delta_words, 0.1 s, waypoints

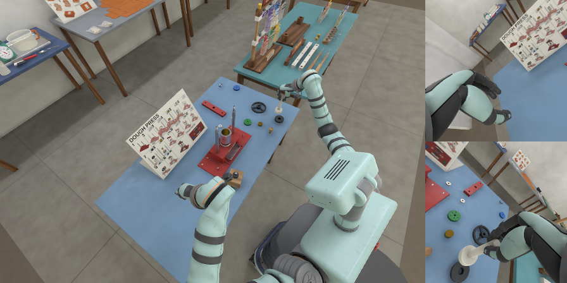R 341 798 798, 0 100 1, -69 0 72, 8, tips 13 26 104, 19 45 105, 3 48 105. L -97 636 204, 0 100 0, 91 0 -42, 33, tips 12 -17 104, 17 -62 105, 4 -62 105. Base. Camera 1019, -4 83 55, 100 5 0

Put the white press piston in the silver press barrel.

R left 37 up 23 near 35 tipnear 1 ccw 2 close 8t502512496i499491496m500497499 L right 0 cw 1 open 1t500500500i500500500m500499500 B500500500
